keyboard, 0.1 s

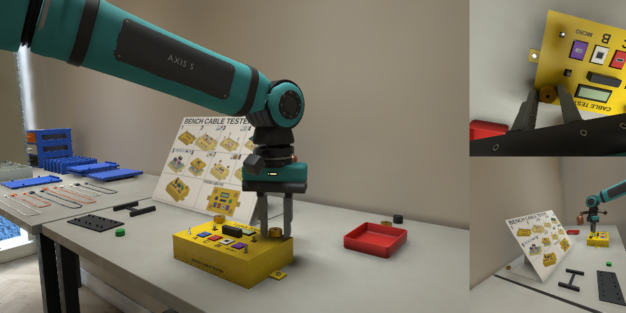R 69 216 611, 0 100 0, -96 0 28, 31. Camera 281, 0 13 99, 100 3 0

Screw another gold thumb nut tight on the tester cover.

> q12
